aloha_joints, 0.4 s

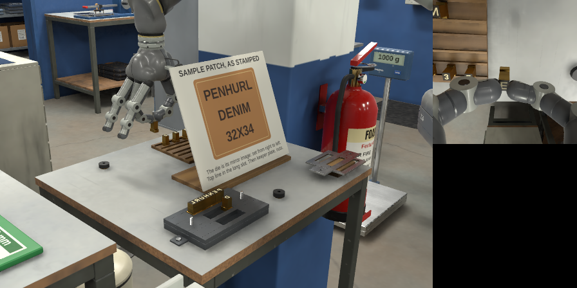R joints 27 56 3 65 -23 68 -93, 698 -301 95, 1 -1 -100, 63 78 0, 4, tips 0 -16 158, 30 108 170, 0 12 161, -30 108 169. Torso joints 791. Base. Camera 418 760 446, 11 -93 -35, -99 -12 1
[0.472, 0.980, 0.060, 1.130, -0.393, 1.195, -1.628, 0.03, 0.000, -0.016, 0.158, 0.030, 0.108, 0.170, 0.000, 0.012, 0.161, -0.030, 0.108, 0.169, 0.791, 0.000, 0.000, 0.000]

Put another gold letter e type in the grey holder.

[0.336, 1.000, 0.064, 1.109, -0.392, 1.163, -1.489, 0.00, 0.000, -0.013, 0.157, 0.030, 0.108, 0.170, 0.000, 0.008, 0.159, -0.030, 0.108, 0.169, 0.791, 0.000, 0.000, 0.000]
